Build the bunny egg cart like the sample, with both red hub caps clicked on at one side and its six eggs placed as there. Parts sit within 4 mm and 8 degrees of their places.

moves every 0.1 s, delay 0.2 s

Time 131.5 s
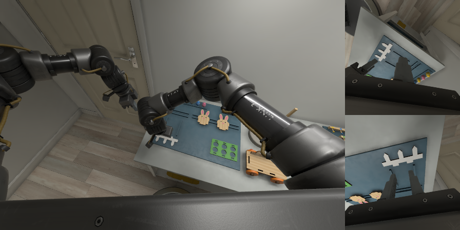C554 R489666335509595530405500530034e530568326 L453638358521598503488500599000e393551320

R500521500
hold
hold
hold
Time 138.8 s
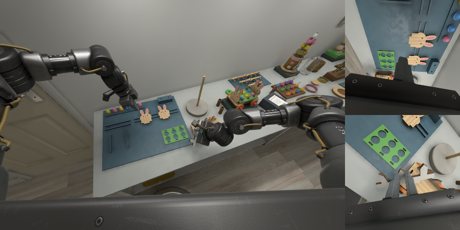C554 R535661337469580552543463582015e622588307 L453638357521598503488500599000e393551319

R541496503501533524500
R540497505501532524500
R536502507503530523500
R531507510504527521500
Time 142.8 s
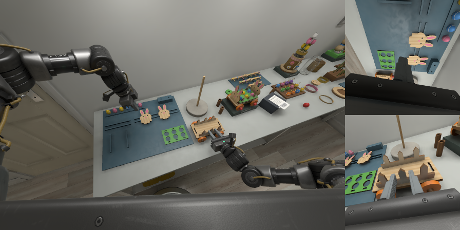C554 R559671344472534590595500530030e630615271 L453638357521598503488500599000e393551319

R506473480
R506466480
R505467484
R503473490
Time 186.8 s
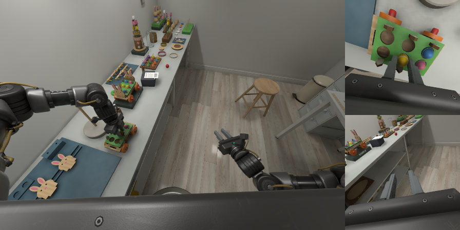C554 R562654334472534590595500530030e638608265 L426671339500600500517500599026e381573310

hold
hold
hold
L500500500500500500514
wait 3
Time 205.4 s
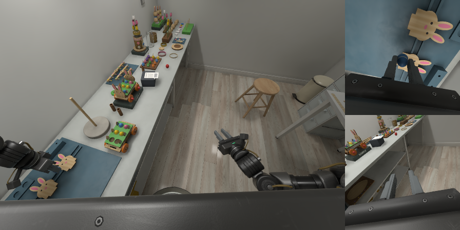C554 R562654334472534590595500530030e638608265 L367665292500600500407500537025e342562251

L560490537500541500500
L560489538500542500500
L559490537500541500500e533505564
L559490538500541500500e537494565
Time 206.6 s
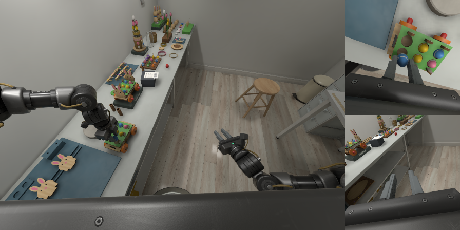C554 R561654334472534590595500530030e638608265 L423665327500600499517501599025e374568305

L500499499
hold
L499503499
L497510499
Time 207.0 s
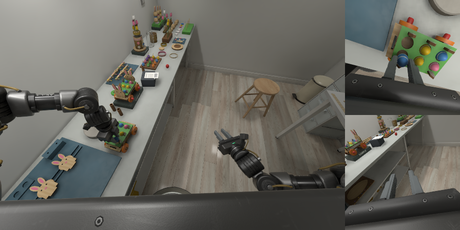C554 R562654334472534590595500530030e638608265 L423666327500600500517500599025e374568305

L497515499
L499516499
L500511500
L500506500
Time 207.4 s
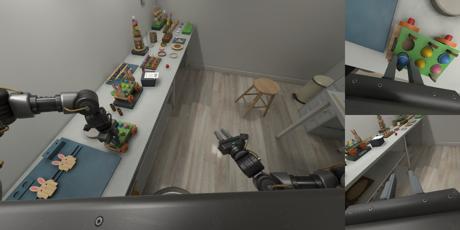C554 R562654334472534590595500530030e638608265 L422670327500600500517500599025e374571305

hold
hold
hold
L500500500500500500515
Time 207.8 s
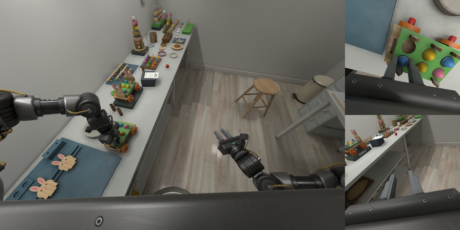C554 R562654334472534590595500530030e638608265 L422672327500600500517500599025e374572305

hold
hold
hold
hold
hold
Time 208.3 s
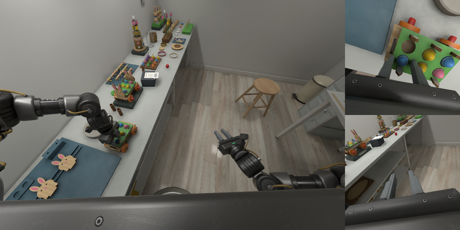C554 R562654334472534590595500530030e638608265 L422672327500600500517500599040e374572305

L500490499
L499474499
L488466491500492500500
L471474477500480500500e471481475
L454487464500470500500
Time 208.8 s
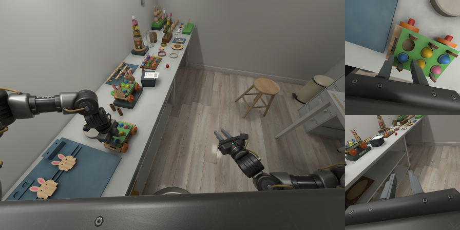C554 R562654334472534590595500530030e638608265 L421664326500600500514500599040e372568303

L446497458500465500500
L444503456500463500500
L444505455499462500500
L444504456500463500500
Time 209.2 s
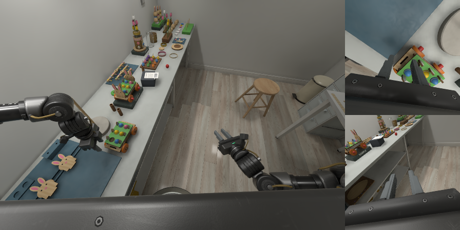C554 R562654334472534590595500530030e638608265 L402662312500600500471500596040e356565284

L445504457500463500500
L445504457500463500500
L444504456500463500500
L444504456500463500500
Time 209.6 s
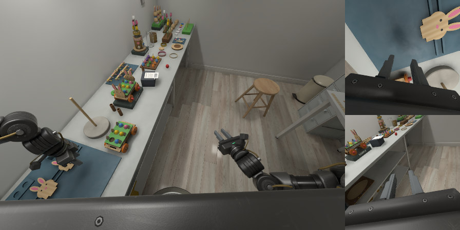C554 R562654334472534590595500530030e638608265 L380663295500600500428500570040e344562257

L444504457500463501500
L445504457500463501500
L445504456500463500500e502487449
Re501501500 L445504457500463500500e503490454
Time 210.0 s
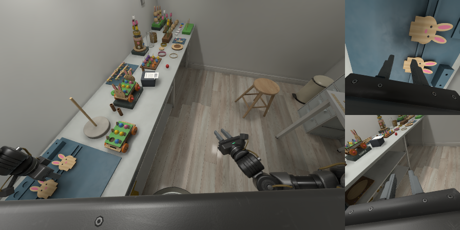C554 R562654334472534590595500530030e638608265 L359665278500600500404500526040e341557234

L445505457500463500500e503492461
L444504457500463500500e504493467
L444504456500463500500e505495474
L444504457500463500500e504497481
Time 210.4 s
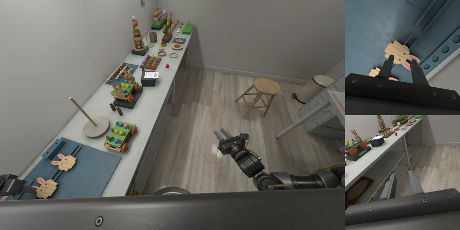C554 R562654334472534590595500530030e638608265 L338666261500600500403500477040e342553218

L445505456500463500500e503500488
L445504456500464501500e502503491
L445504457500464501500e502507497
L452507463500468501500
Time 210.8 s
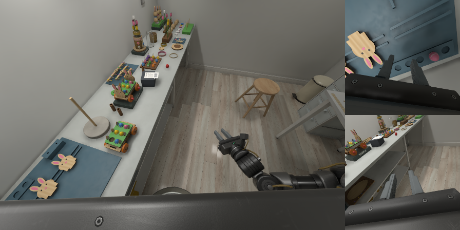C554 R562654334472534590595500530030e638608265 L316668244500600500426500433040e343553212

L464512472500475500500
L478511484499486500500
L490507494499494501500
hold
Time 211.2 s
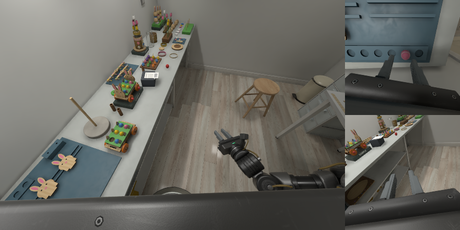C554 R562654334472534590595500530030e638608265 L301672232501600500453500412040e343557215

hold
hold
L500506499
L499511500
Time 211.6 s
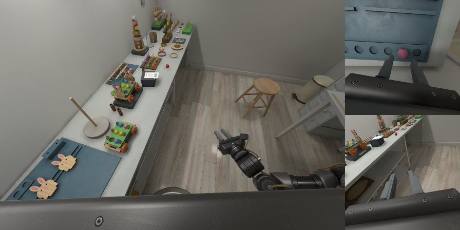C554 R562654334472534590595500530030e638608265 L300672232500600500454499411040e342557216

L496513501500500501500e496500523
L499515501500500500500e495499533
L502519498
L504520499
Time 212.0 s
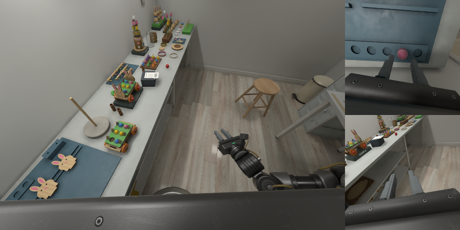C554 R562654334472534590595500530030e638608265 L299677232499600499454499411040e341558224

L501513500
L501506500
hold
hold
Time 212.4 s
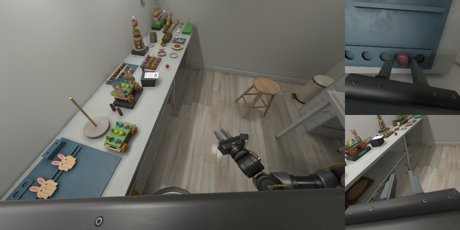C554 R562654334472534590595500530030e638608265 L300683232500600499454499411040e341561232

L500499500501500500474
hold
hold
hold
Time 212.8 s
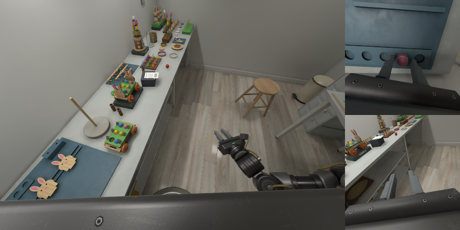C554 R562654334472534590595500530030e638608265 L300683231500600500454500411027e341561232

hold
L504491503499503500500
Re500500501 L510476508500507500500e501477470
L524470520500516500500
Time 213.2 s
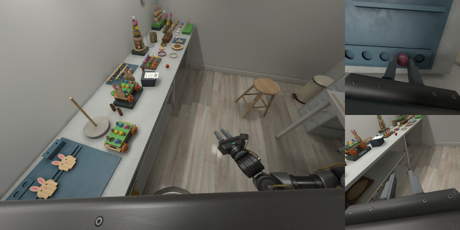C554 R562654334472534590595500530030e638608265 L301682231500600500453500412025e341560231

L538475531500527500500
L550485543500535499500
L554490548499538499500
L554492548499539500500
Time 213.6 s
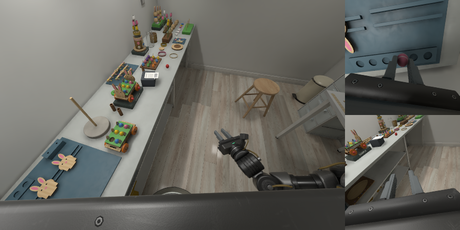C554 R562654335472534590595500530030e638608266 L313672243499600500429500430025e341551220

L553492547500539500500
L554491545500538499500
L554490545500538499500
L554491546500538500500
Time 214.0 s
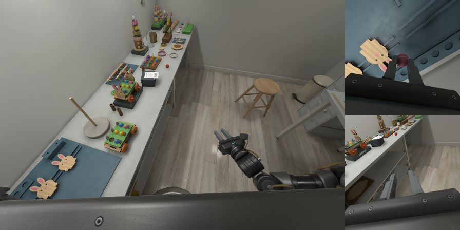C554 R562654334472534590595500530030e638608265 L334669261499600500403499475025e341550223

L554491547500538500500
L553491547500538499500
L553491546500538499500
L553491545500538500500
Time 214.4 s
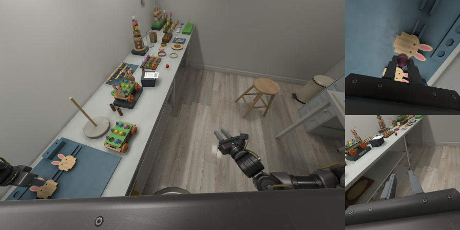C554 R562654334472534590595500530030e638608265 L355665278500600500403500526025e341556234

L553491546500537500500e507520553
L554491546500538500500e513517562
L554490547500538500500e516513564
L554490546499538500500e521511566
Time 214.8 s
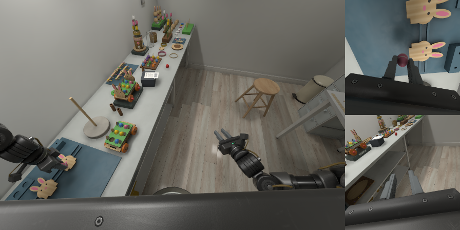C554 R562654334472534590595500530030e638608265 L375662296500600500428500569025e343563253

L553490546499537500500
L554491546500538500500e532501567
L553491545500538500500e536490566
L551495543500536500500e540485563
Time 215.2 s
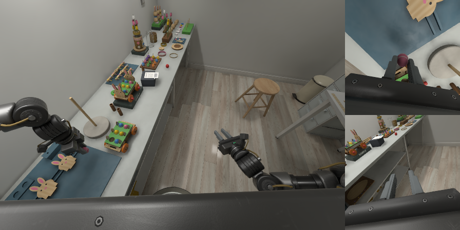C554 R562654334472534590595500530030e638608265 L396658314500600500471500596025e352566279

L545503539500532500500e539492552
L533515528501523500500
L516526514501511500500
L503525503
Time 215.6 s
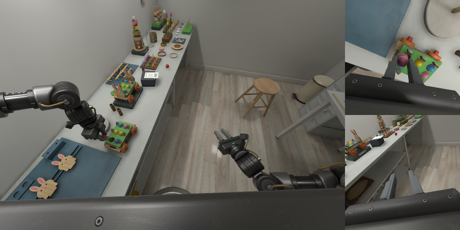C554 R561654334472534590595500530030e638608265 L413659329499600500514500599025e367564300

L498514499500500499500
hold
L500500499500500500500
hold
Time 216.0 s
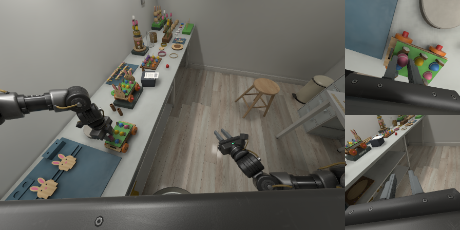C554 R562654334472534590595500530030e638608265 L414666330500600500517500599025e369568301

hold
L499507500
L499514500
L499517500
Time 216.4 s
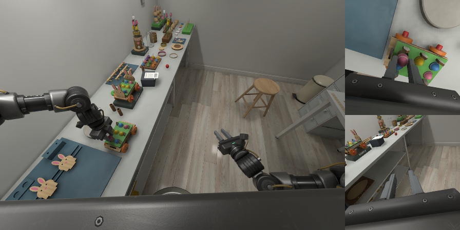C554 R562654334472534590595500530030e638608265 L414666330500600500517500599025e369568301

L500515501
L500510500
L500504499
hold
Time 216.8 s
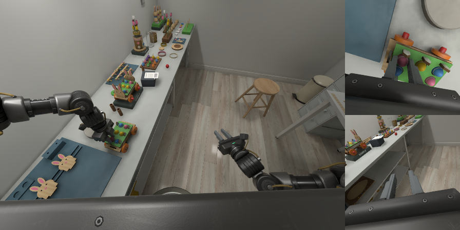C554 R562654334472534590595500530030e638608265 L414672330500600500517500599025e370572301

hold
hold
L500500500500500500515
hold
hold
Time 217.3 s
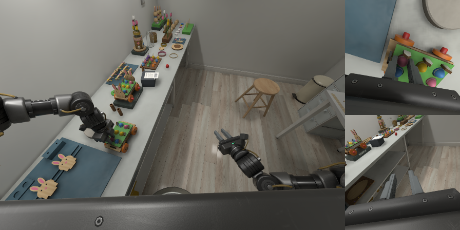C554 R562654334472534590595500530030e638608265 L414672330500600500517500599025e370572301

hold
hold
hold
L500490500
L499474500
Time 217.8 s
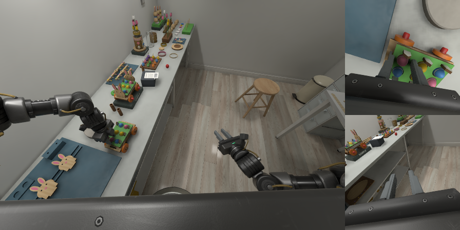C554 R562654334472534590595500530030e638608265 L414672330500600500517500599040e370572301

L489466492500501498500
L472474479499502496500
L455488466498502494500e458485451
L447499461497502492500
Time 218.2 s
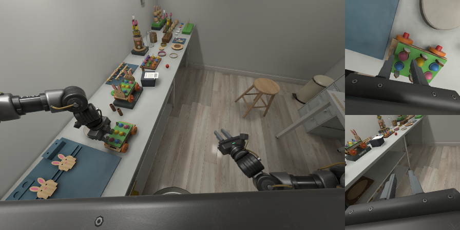C554 R561654334472534590595500530030e637608265 L409662326502600500518500598040e363566295

L445506459497503491500
L445510459498503492500
L446510460498503492500
L446510460498502492500
